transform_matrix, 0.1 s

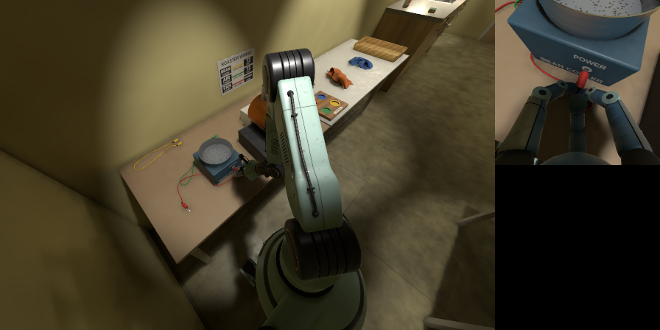R 397 -130 47, 68 23 -69, 1 -95 -31, 9, tips 0 -9 144, -2 9 141, 18 -10 95. Base. Camera 24 160 772, 42 -40 -82, -68 -73 0
matrix: 0.730 0.007 0.684 0.397 -0.208 -0.950 0.231 -0.130 0.652 -0.311 -0.692 0.047; gripper: 0.009; thumb: 0.000 -0.009 0.144; index: -0.002 0.009 0.141; middle: 0.018 -0.010 0.095
base: 0.000 0.000 0.000

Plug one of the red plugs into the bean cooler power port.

matrix: 0.726 -0.001 0.688 0.402 -0.141 -0.979 0.147 -0.131 0.674 -0.204 -0.710 0.046; thumb: 0.000 0.011 0.133; index: -0.003 -0.006 0.140; middle: 0.018 -0.010 0.096
